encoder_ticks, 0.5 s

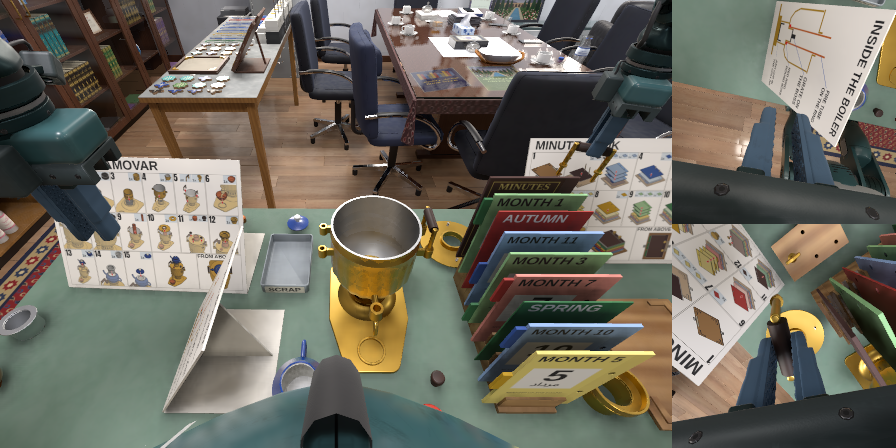R joints 101 44 -94 45 -87 98 -66, 579 -447 336, 0 0 -100, -92 40 0, 15. L joints 101 65 -75 125 -71 108 -117, 339 258 380, 1 0 -100, 0 -100 0, 16. Torso joints 480. Base. Head 0 45. Camera 111 0 611, 71 0 -70, 0 -100 0
3200,2552,974,2560,1064,3163,1299,15,3201,2791,1199,3468,1240,3272,719,16,480,0,0,2048,2049,2557

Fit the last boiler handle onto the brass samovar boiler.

3225,2495,954,2558,1091,3174,1108,0,3202,2792,1199,3468,1241,3273,719,16,480,0,0,2048,2049,2557
